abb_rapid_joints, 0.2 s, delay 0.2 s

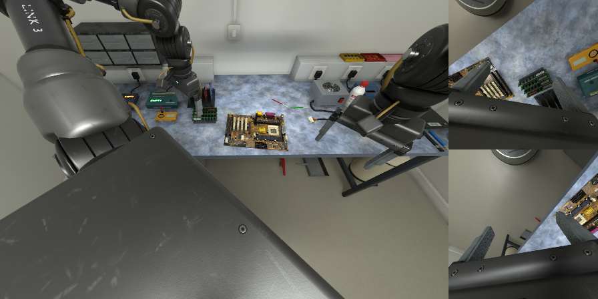R joints 143 -5 -132 105 -31 41 -159, 456 -18 1142, 0 0 -100, 0 100 0, 110. L joints -14 119 12 133 -67 18 143, 338 466 1069, 0 0 -100, 0 100 0, 110. Torso joints 766. Camera 101 50 1449, 40 39 -83, 70 -72 0
T_ROB_R: MoveAbsJ [143.3,-4.9,-132.4,105.2,-31.4,40.7,-158.8], vmax, fine, tool0;
T_ROB_R: g_MoveTo 110.0;
T_ROB_L: MoveAbsJ [-13.8,119.0,11.5,132.7,-67.4,17.6,142.8], vmax, fine, tool0;
T_ROB_L: g_MoveTo 110.0;
Set_torso [765.8];

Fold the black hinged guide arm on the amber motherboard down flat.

T_ROB_R: MoveAbsJ [143.2,-5.0,-132.4,105.0,-31.5,40.8,-158.8], vmax, fine, tool0;
T_ROB_L: MoveAbsJ [-7.7,113.2,7.9,130.8,-68.6,15.7,144.7], vmax, fine, tool0;
